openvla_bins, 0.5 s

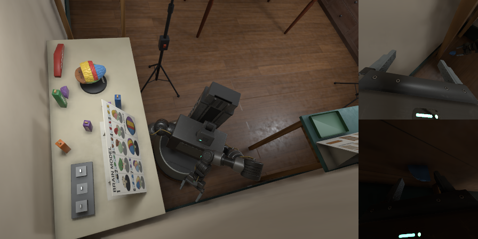R -478 653 1718, 24 64 73, 58 -70 43, 78. L 62 455 1293, -38 86 33, -78 -49 38, 110. Base. Camera 1955, 21 -38 -90

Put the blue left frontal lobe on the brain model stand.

136 148 149 128 128 128 181 128 128 128 128 128 128 255 128 128 128
